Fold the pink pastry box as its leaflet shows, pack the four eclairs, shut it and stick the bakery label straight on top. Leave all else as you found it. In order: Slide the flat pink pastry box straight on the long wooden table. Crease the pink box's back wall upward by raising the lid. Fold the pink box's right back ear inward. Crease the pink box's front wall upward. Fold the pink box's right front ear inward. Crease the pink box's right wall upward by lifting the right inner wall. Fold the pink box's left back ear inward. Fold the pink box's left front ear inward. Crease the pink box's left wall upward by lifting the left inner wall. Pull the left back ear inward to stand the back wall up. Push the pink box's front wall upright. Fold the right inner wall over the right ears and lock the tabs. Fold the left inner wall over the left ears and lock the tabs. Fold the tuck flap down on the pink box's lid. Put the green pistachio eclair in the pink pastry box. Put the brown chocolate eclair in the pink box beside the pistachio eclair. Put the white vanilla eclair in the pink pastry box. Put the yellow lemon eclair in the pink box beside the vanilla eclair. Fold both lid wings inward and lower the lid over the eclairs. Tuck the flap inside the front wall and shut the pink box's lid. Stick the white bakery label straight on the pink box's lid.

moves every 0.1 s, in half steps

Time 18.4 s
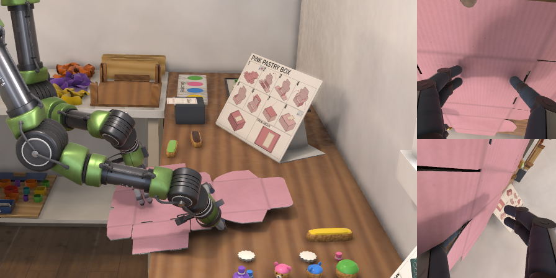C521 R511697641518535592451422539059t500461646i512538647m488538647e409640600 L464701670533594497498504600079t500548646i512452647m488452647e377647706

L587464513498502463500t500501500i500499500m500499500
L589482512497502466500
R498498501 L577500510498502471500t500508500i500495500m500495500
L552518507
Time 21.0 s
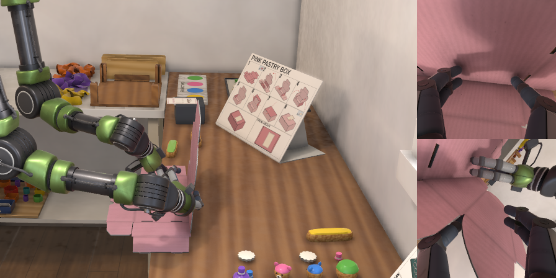C521 R490681638510513599425435516059t500462645i512538647m488538647e388646600 L481703672553585495500506600084t500551646i512451647m488451647e380647705

R439510508493524467500
R453510509492526477500t500504500
hold
R486504504498510494500t500503500
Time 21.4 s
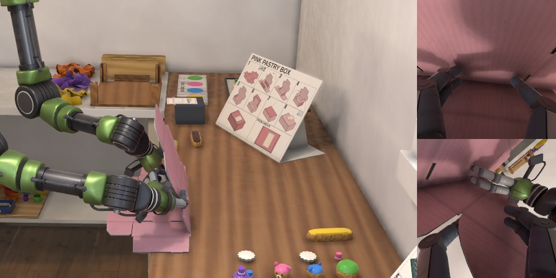C521 R482682639524514596419448527057t500463645i512538647m488538647e371648602 L481703672553585495500506600084t500551646i512451647m488451647e380647705

Rt500502500
R507502500502494503500t500501500
R523498495506482513500
R541492493508474523500t500499500 L500518500501500509500i500496500
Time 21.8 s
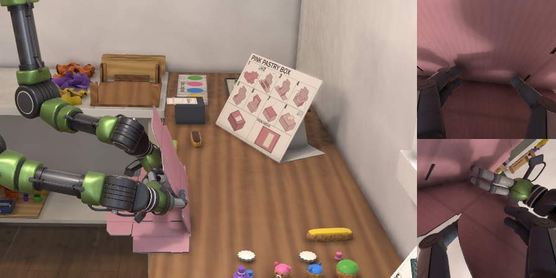C521 R482682639522513597419447525056t500464645i512538647m488538647e372648602 L481703672553585495500506600084t500551646i512451647m488451647e380647705

R557492492508474531500 L503518501502498522500
R571496495505482537500 L504520500503498534500
R580504499501490539500t500499500 L506520501504498543500
R587516502499496539500t500499500 L506522501503498546500
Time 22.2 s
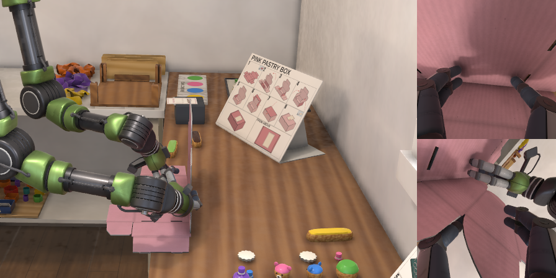C521 R492681638508512599428432514058t500462645i512538647m488538647e391646599 L481703671541591496499505600084t500551645i512450646m488451647e386645702

R589530505498500534500t500499500 L506522501503498546500
R571538492497502528500t500499500 L503524501503498546500
R541540471493500523500t500499500 L503526501502498544500
R510536449490498521500 L501526502502498537500
